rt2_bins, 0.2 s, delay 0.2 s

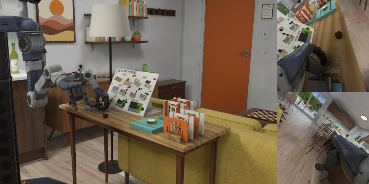R 303 -598 212, 23 -39 -89, 45 -77 45, 46, tips 15 5 123, 15 89 124, 6 43 74, -10 40 66, -21 39 59. L 488 17 31, -3 -6 -100, -78 63 -2, 24, tips 14 -26 124, 24 -65 126, 6 -65 125, -10 -43 55, -22 -42 51. Base. Camera 210 -1856 523, 27 94 -20, 96 -27 0

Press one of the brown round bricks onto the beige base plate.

0 128 128 128 128 128 128 131 128 128 128 128 128 128 128 128 128 128 128 128 128 128 128 128 128 123 128 128 128 231 128 128 128 128 128 128 128 128 128 128 128 128 128 128 128 128 128 128
